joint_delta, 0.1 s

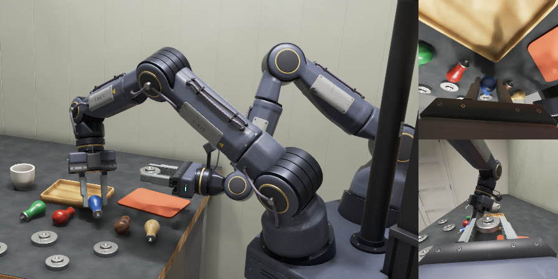R joints -45 73 9 105 17 -79 153, 448 253 114, 83 56 0, 56 -83 0, 50. L joints 11 52 -2 63 -32 87 -24, 505 372 46, -43 18 -89, -42 -91 2, 34. Torso joints 486. Camera -639 1107 684, 68 -66 -33, -68 -73 7

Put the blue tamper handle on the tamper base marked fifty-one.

R500500500500500499500492 L512416532553535482463490
